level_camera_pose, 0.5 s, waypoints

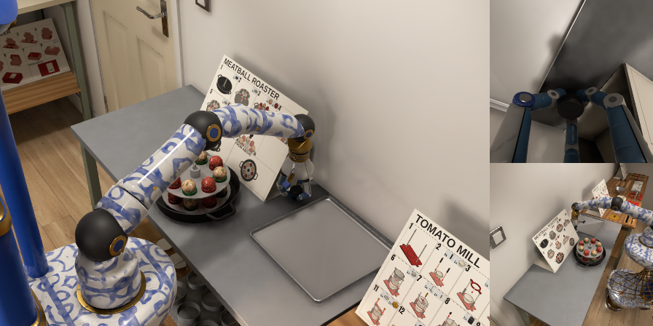R 152 1213 1429, -1 100 7, -59 -6 81, 16, tips 0 -18 143, 13 8 143, -13 8 143. Base. Camera 1235, 0 61 79, 100 0 0
R538803607499600507441494581016t500500500i500500500m500500500 B500500500

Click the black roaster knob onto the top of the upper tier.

R526790599499600506443494582001t500522488i476484481m526485481
